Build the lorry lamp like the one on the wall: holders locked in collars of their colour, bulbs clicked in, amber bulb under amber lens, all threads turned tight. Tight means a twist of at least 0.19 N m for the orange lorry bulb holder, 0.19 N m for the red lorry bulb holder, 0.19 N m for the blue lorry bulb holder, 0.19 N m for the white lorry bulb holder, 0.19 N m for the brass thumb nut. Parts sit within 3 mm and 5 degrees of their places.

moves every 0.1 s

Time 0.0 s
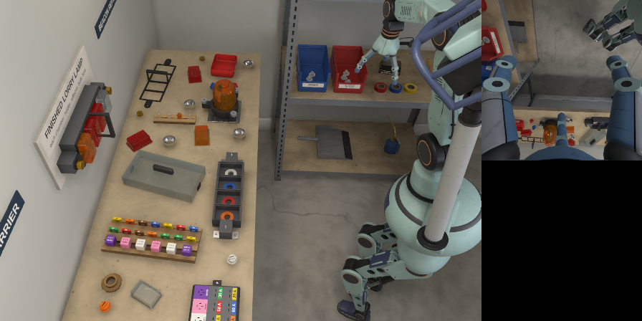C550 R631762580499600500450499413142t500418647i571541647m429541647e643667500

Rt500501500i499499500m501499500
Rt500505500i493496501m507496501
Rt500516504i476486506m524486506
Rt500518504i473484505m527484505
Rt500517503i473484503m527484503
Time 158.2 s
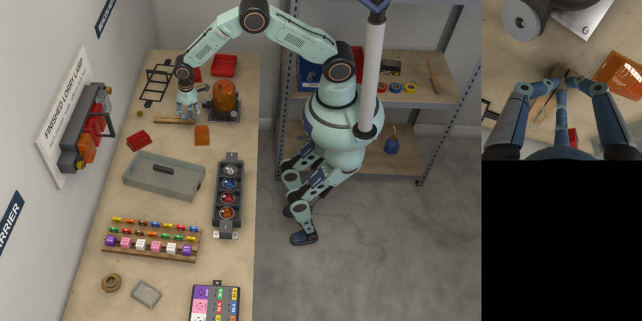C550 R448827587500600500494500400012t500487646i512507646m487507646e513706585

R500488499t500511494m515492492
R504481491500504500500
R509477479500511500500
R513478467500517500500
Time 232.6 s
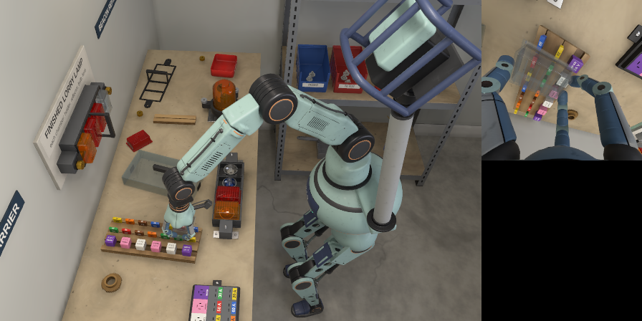C550 R454808434493600501478499402065t500416644i516511647m485511647e521694461

R516493543501530500500
R516494543501530499500
R516495542500529499500
R516495542500528500500
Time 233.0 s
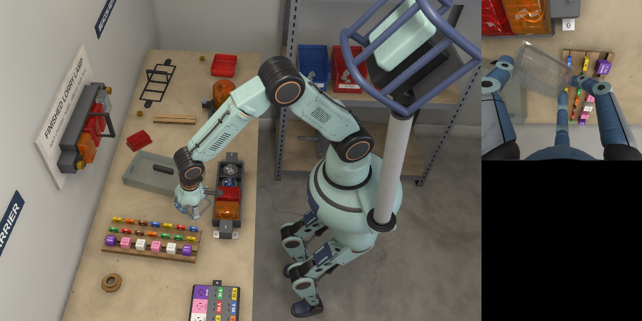C550 R461806451494600503442499418065t500416644i516511647m485511647e527686470

R516495543500529500500
R516496543500530499500
R516497543501530499500
R516498543501529500500
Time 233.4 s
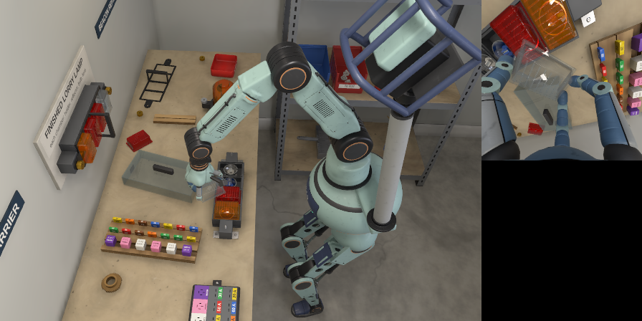C550 R469804472497600506410499456065t500416644i516511647m485511647e532681477

R517499543500529500500
R517499543500528499500
R516500543501527499500
R516501543501525500500
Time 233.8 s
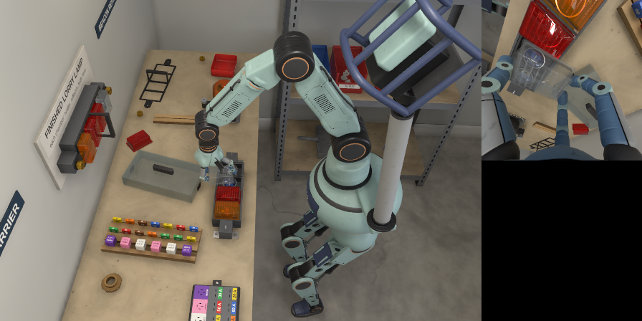C550 R476804491499600507400500497065t500416644i516511647m485511647e535678484

R517503545500515500500
R518507547
R516514542
R512520533501500500500
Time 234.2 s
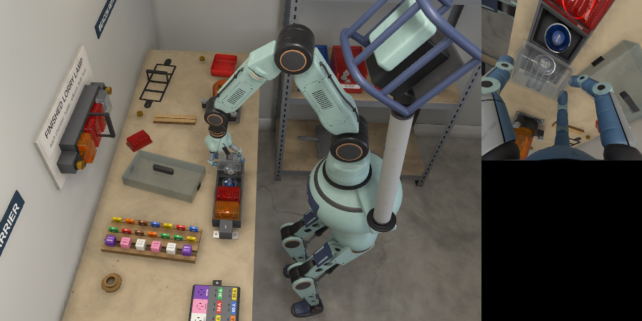C550 R483808509500600506400500506065t500416644i516511647m485511647e537677492

R507521519
R501518506
R500511500
hold
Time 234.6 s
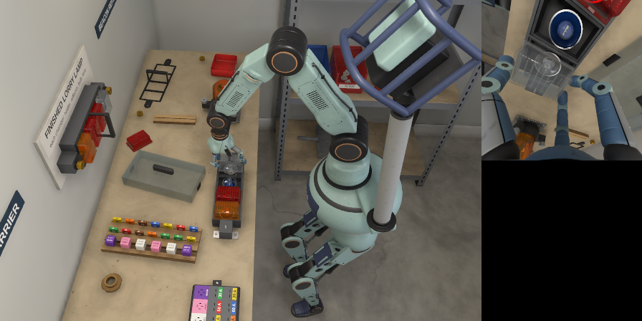C550 R484815512500600507400500506065t500416644i516511647m485511647e532680495

hold
hold
hold
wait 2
R499503499504500502500
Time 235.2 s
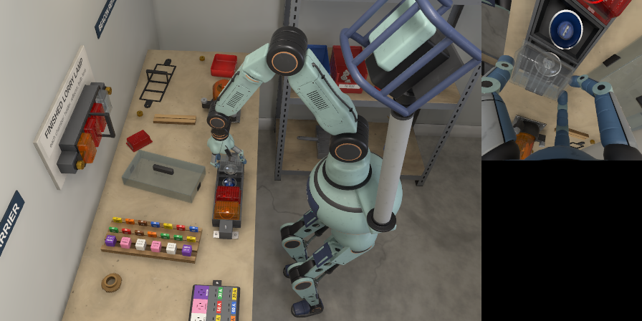C550 R484814512500600507400500506065t500416644i516511647m485511647e532680494

R498507498507500504500
R498508498505499503500
R499506499
R502503498
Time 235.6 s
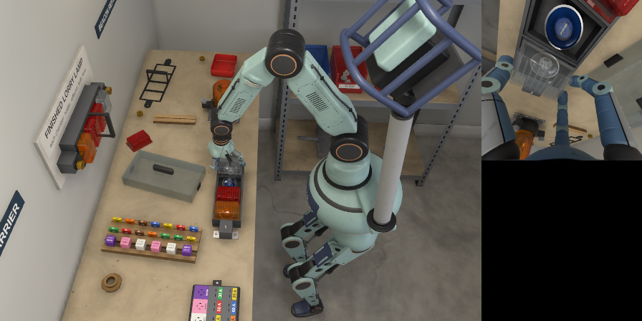C550 R483817512496599513400495505065t500416644i516511647m485511647e531681493

R503501497
R501501498498500499500
R499503501497500498500
R499504502496500497500
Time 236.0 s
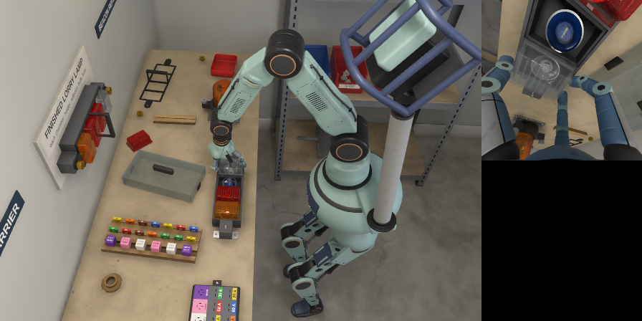C550 R484818511497599511400497505065t500416644i516511647m484511647e530682493

R499504502495500497500
R499503502
R499502501498500499500
hold
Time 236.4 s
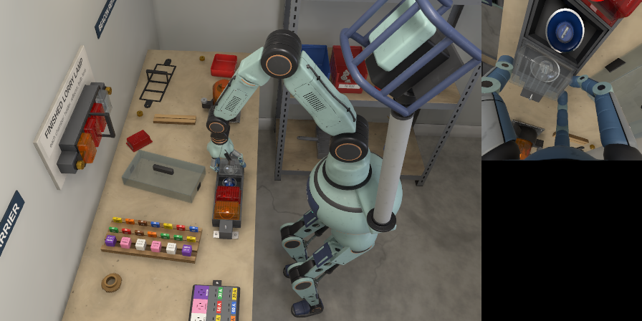C550 R484819512500600507400500505066t500416644i516511647m485511647e528683495

hold
R500501500t500503502i504502499m496502499
Rt500500501
Rt500502502i504501499m496501499
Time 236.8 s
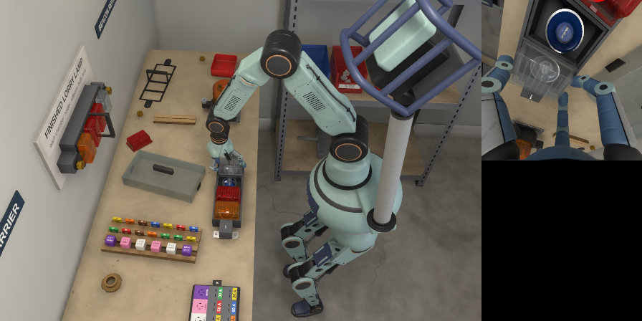C550 R484819512501600506400501505070t500415644i518513646m483513646e528683495

Rt500502502i505500499m495500499
Rt500501501i507500500m494499499
Rt500499500i508501501m493500500
Rt500496498i510502502m491502502
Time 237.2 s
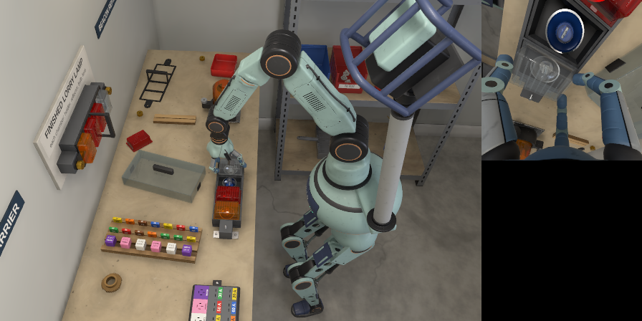C550 R484819512501600506400501505078t500414644i524514646m477513645e528683495

hold
Rt500494497i497501500m500503501
Rt500498499i495500499m503501500
Rt500500501m503500500
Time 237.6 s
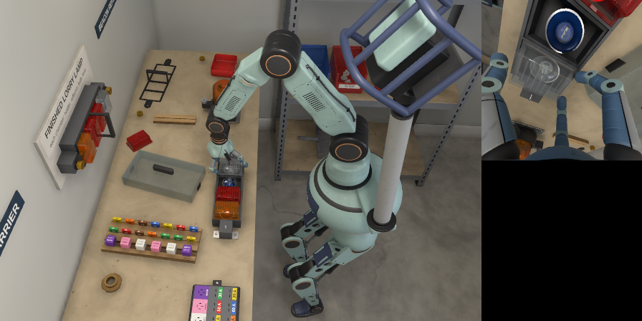C550 R484820512501600506400500505087t500408641i527516647m473516647e528683495

Rt500501501i499499500m501499500
Rt500500501
R498499500t500498499
R497497500t500497499
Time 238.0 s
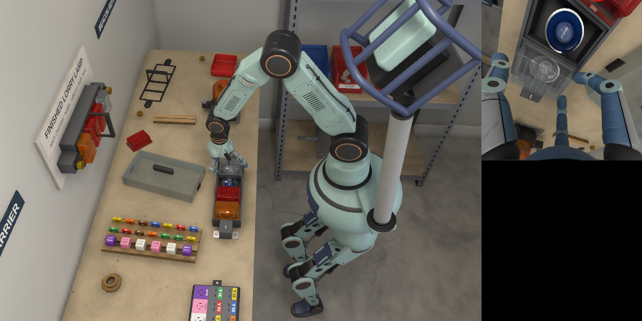C550 R483819512501600506400500505085t500408642i526515647m474515647e528683495

R498490500t500496498
R499481500t500496498
R500469500t500498499
R501459500
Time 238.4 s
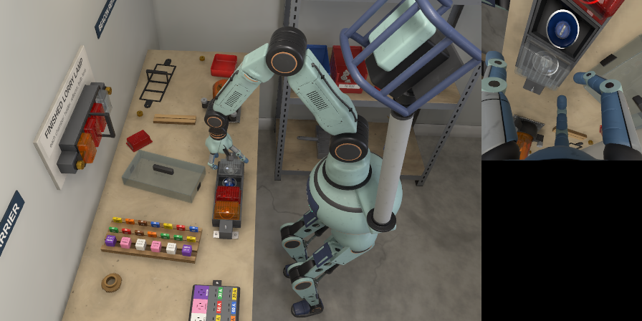C550 R483812512500600506400500505088t500403640i526515647m474515647e533679494

R501453500
R500453500
R500461500
R500473500
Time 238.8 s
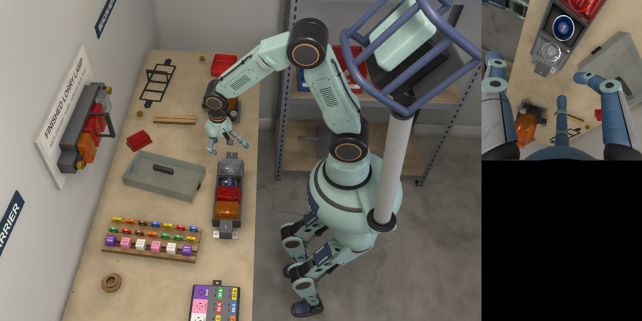C550 R483792512500600506400500505088t500403640i526515647m474515647e546672491

R500486500
hold
hold
hold
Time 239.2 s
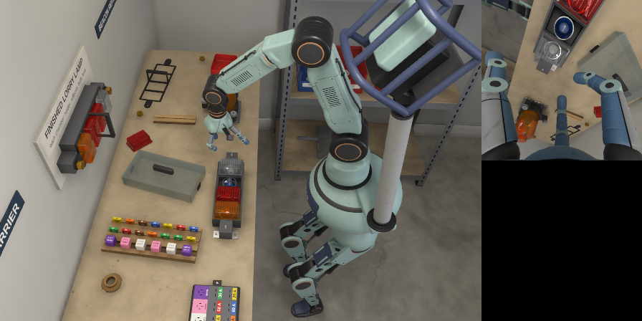C550 R483789512501600506400500505088t500403640i526515647m474515647e548671491

B500499500
B500497500
B500494501
R499500501500501500500 B500490501
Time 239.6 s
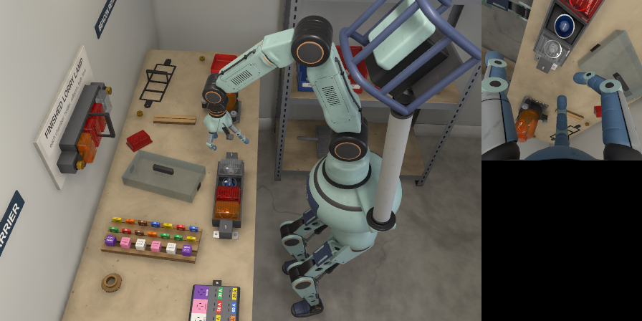C550 R483789513501600506400500504088t500403640i526515647m474515647e547671492

B500487502
R500500501 B500484502
B500481503
B500478503
